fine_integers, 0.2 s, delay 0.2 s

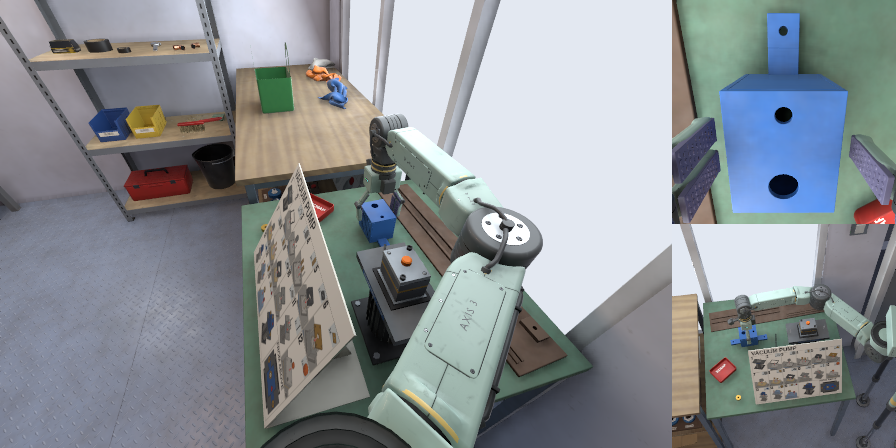R 855 -119 73, 0 1 -100, -29 96 1, 98. Base. Head 0 42. Camera 240 0 586, 74 0 -67, 0 -100 0
85523,-11868,7288,4637,-31059,-86,9841,0,0,0,7,7336

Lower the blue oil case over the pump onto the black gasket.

85520,-11902,7305,4632,-31068,-85,5837,7,-17,-2,5,7336
